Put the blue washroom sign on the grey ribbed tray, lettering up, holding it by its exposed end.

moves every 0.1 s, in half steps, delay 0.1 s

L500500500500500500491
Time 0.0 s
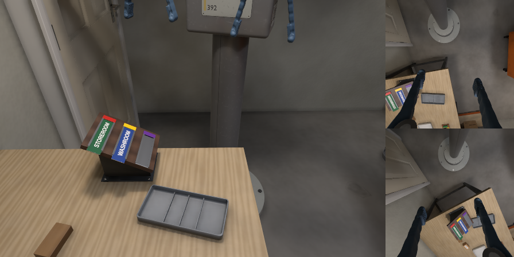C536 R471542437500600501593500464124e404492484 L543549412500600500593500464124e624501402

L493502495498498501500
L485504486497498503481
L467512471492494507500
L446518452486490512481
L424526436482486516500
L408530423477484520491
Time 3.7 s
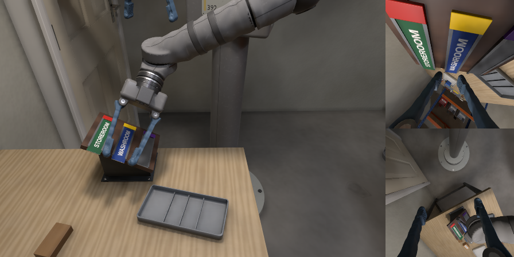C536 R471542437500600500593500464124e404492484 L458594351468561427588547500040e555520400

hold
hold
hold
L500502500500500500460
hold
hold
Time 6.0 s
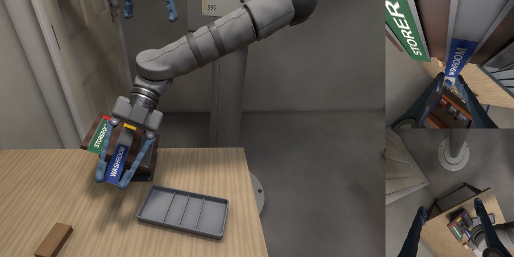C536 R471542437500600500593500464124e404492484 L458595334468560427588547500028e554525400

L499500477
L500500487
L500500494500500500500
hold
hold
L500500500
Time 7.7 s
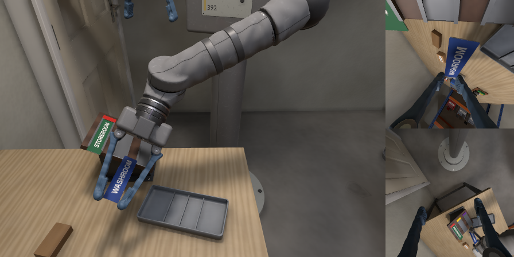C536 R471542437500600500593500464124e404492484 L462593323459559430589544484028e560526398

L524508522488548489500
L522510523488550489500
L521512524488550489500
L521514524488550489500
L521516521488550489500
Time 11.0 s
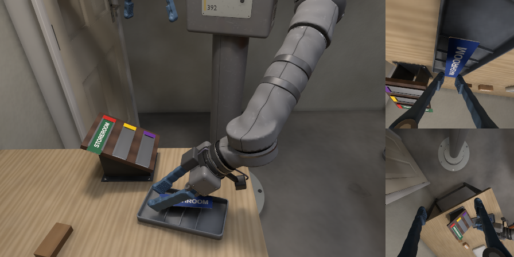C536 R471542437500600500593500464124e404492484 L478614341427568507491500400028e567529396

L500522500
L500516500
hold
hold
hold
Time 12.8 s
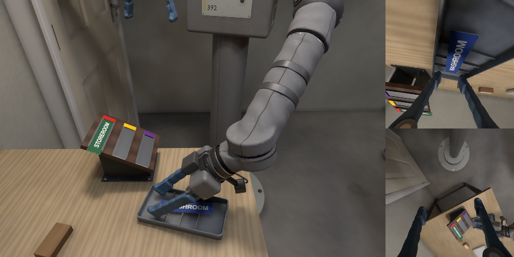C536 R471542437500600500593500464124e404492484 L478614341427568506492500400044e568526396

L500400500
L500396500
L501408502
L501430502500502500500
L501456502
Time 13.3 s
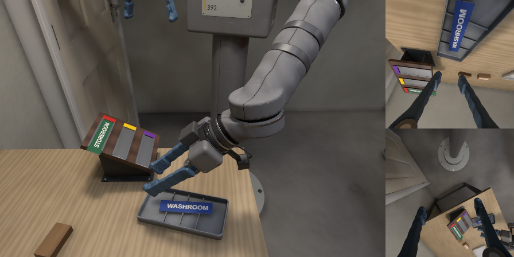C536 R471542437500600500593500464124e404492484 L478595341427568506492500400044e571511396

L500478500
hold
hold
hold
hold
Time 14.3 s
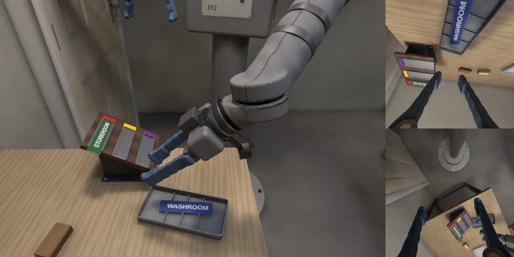C536 R471542437500600500593500464124e404492484 L478591341427568507491500400044e571509396

hold
hold
hold
hold
hold
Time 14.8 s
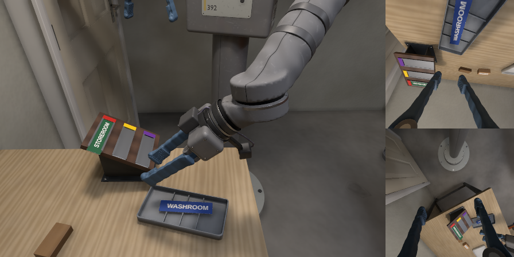C536 R471542437500600500593500464124e404492484 L478591341427568507491500400044e571509396

done
